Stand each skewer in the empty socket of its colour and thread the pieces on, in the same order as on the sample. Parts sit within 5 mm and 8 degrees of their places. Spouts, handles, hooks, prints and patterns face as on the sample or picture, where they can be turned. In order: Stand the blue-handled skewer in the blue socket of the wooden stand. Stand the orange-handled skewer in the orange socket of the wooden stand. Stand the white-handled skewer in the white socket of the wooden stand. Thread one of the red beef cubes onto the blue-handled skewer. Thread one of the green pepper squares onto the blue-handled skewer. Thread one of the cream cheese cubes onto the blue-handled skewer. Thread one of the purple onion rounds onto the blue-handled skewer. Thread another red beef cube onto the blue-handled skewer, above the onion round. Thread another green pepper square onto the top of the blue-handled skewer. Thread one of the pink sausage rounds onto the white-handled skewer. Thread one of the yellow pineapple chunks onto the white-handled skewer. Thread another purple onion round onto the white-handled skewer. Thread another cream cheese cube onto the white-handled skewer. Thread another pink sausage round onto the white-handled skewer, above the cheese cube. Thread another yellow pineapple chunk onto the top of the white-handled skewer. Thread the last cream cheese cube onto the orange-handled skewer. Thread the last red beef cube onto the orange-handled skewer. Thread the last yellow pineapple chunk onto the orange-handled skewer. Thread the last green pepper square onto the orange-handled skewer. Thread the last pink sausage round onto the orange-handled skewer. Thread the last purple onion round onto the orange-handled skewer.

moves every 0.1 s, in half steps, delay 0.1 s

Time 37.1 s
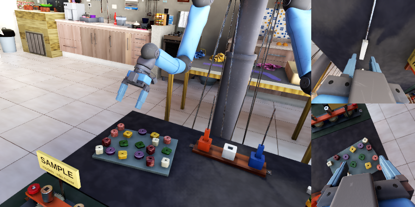C526 R477589429467582453419500558094e541567518 L650618361478595522428500430040e655553427

hold
L500510500
L500522500
L500532502
L500540500
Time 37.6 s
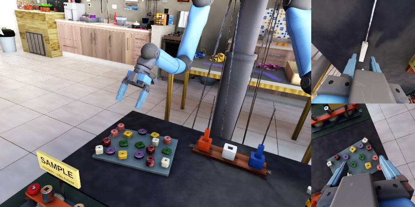C526 R477589429467582453419500558094e541567518 L650621361479595522428500430040e654553427

L500542500
L500536500
L500526500
L500518500
hold
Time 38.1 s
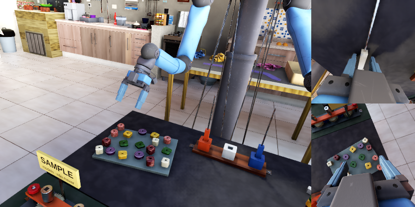C526 R477589429467582453419500558094e541567518 L650631361479595522428500430040e655550424

L500502500
L500500500500500500460
hold
hold
hold
